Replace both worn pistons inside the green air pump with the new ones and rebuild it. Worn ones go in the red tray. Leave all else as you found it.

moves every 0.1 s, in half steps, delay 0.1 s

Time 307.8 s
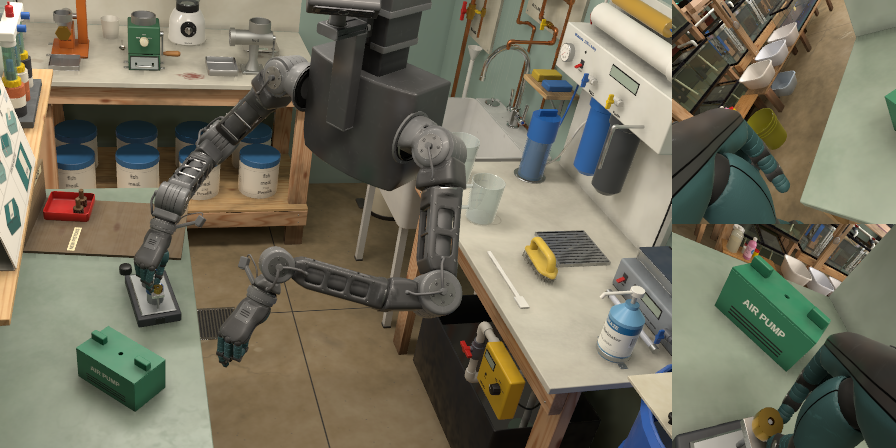C533 R421810635499600499465499406004t513533624i516561624m507545563r489543556e444765749 L475792561497600502554500584015t515475624i515431626m507457574r490460566e583758587

R506468489501500496500t504492500i500508500r500498506 L405520517508498512500
R494456470499504494500t504492500i500509501m500498507r501497507 L403520517506498511500
R470466439498508491500t500495500i499504501m499498508r500498506 L400518518506500511500
R460486416496510489500t499499501i500500501m499499507r500499504 L402518519506500511500
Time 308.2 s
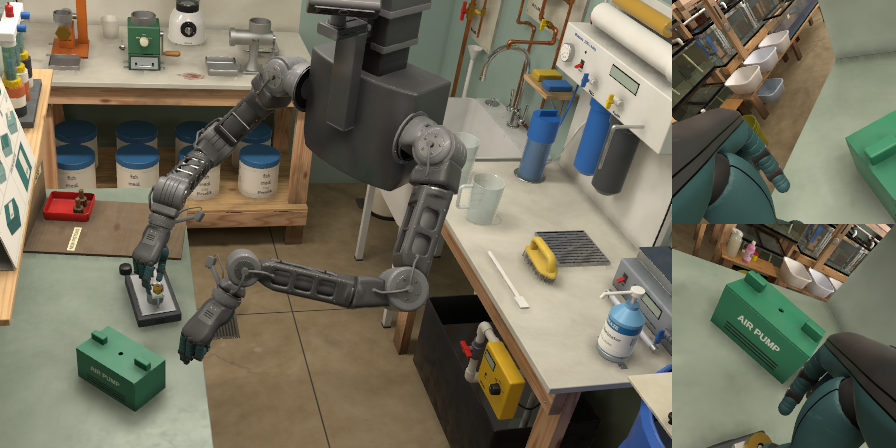C533 R420803631502600498463499407018t517524624i516571625m507543568r490541562e442765745 L454797564489599508553500585015t515475624i515431626m507457574r490460566e565760592

R457494403495510487500i500498500m500501504r500500503 L403518517506500511500e422486523
R455498403495512487500m500501502 L411518516506500511500e428482522
R455498403493512486500t499501500 L430514514504498509500
R456500405493512486500 L455510511503498507500
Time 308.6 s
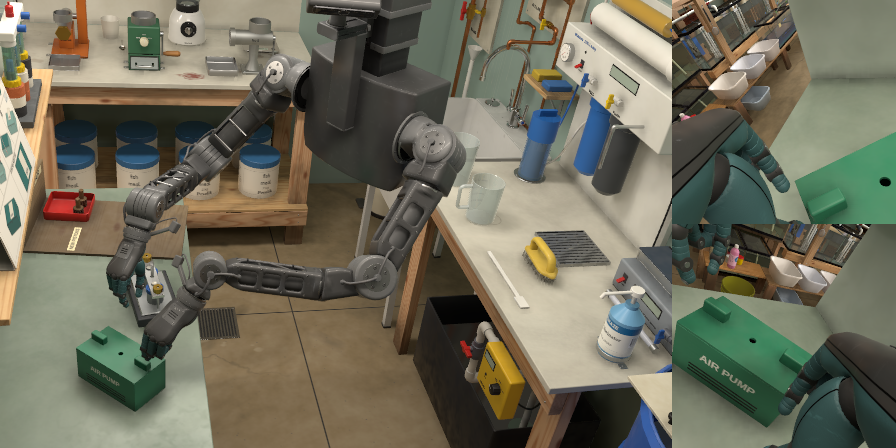C533 R412802613510599495457500410017t516524625i516570625m506543573r490540565e440766725 L436800567482598512553500585015t515475624i515431626m507457574r490460566e548758597

R454500405492512488500m500500501 L479504504
R459500412494510489500
R468500428496508491500
R477500452497506495500
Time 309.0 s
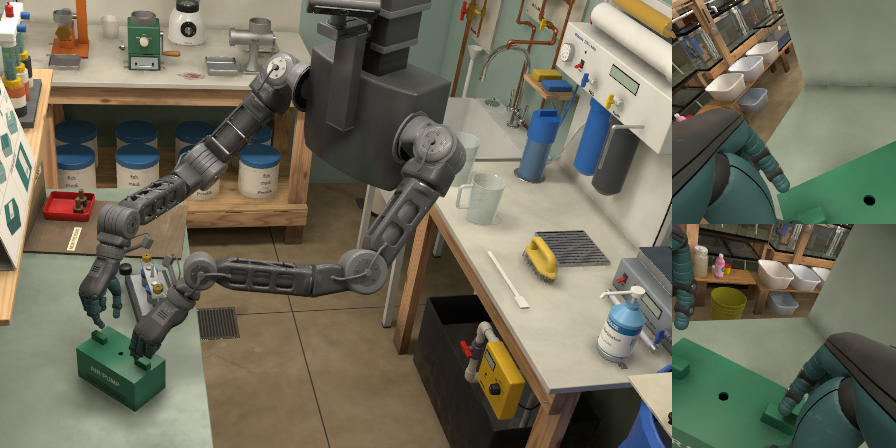C533 R403802590521597489449501414017t515525625i516569625m506543574r490540566e440760703 L429801568479597512552500585015t515475624i515431626m507457574r490460566e543756599

R488500479
hold
hold
hold
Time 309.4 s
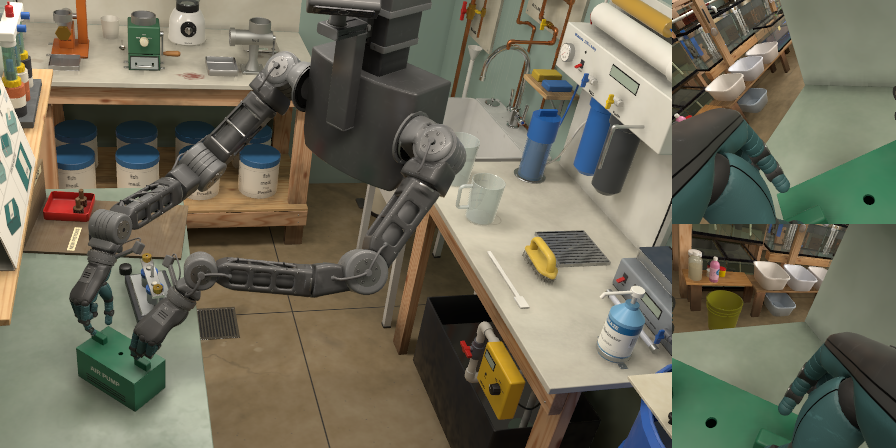C533 R401801586522597488448501415017t515525625i516569625m506543574r490540566e440756695 L429801569479597513552500585015t515475624i515431626m507457574r490460566e543756599

R495518503t500503499i500499500 L499520506502502500500
R491534506498500502500t501509498i501493499m500500498r500500499 L496538509
R493540505t500504499i500497499m500501500r500500501 L496546509
R498534502t501508498i501492498m500500498r500500498 L497538504
